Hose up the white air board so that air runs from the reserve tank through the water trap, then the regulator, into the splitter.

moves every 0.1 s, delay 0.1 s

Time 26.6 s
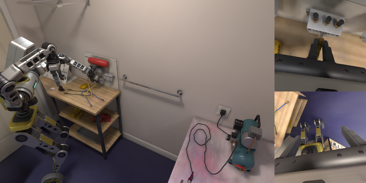C535 R373635473500600500527500404110e333604419 L392733627524587543587500451013e313659621

L504499508
L504499509502500499500
L505499510
L506498512503499498500
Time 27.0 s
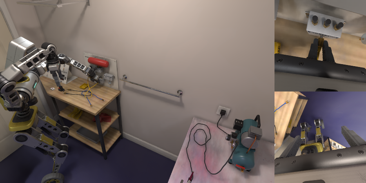C535 R373635473500600500527500404110e333604419 L392733628524587543587500451013e314659620

L507498513
L506498511503500498500
hold
hold
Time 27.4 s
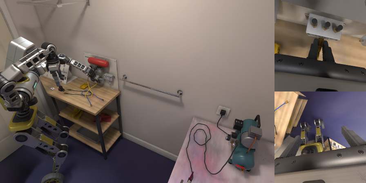C535 R373635473500600500527500404110e333604419 L393734629524587544587500451013e314659620

L504498507
L502499504502500498500
L500499501501500499500
L499500499500499500500
L499500498
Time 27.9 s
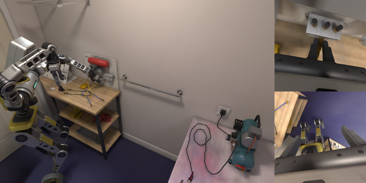C535 R373635474500600500527500404110e333604419 L393734629525586544587500451013e314659621

hold
hold
L498500498499500500517
hold
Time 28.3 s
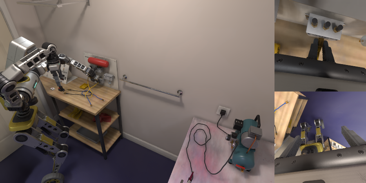C535 R373635474500600500527500404110e333604419 L393734629524586544587500451018e314659620

L499500499500500500500
L500500500
L498493496
L494479490
